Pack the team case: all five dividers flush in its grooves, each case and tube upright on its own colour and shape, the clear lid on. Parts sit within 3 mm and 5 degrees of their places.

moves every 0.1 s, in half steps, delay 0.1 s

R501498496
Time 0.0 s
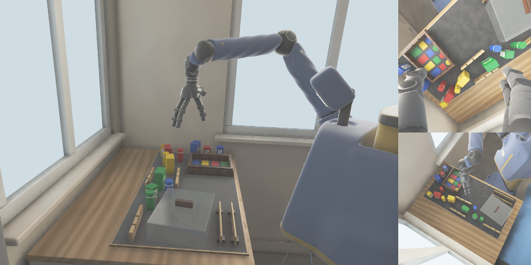C517 R492580567500600500430500428152t500408677i515590678m485590678e602485596

B501503506
B505512520
B509523537
B511532551
B513536557
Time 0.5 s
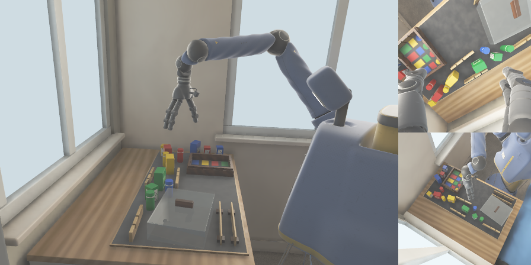C517 R479580551500600499436500423152t500408677i515590678m485590678e590485590

R503496496 B513534555
B510528546
B506519531
B503508514
hold
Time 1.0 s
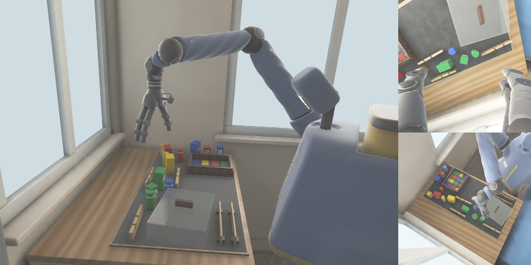C517 R457580514501600501450501413152t500408677i515590678m485590678e559485570

hold
hold
hold
hold
hold
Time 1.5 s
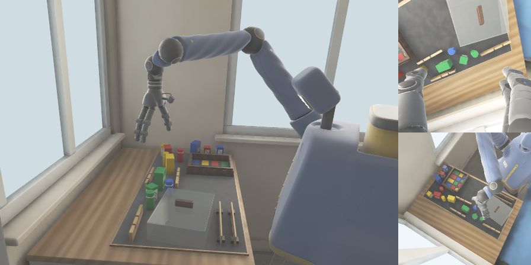C517 R458580515500600500450500413152t500408677i515590678m485590678e558485570

hold
hold
hold
Re499508494
hold
R501496496e502514488
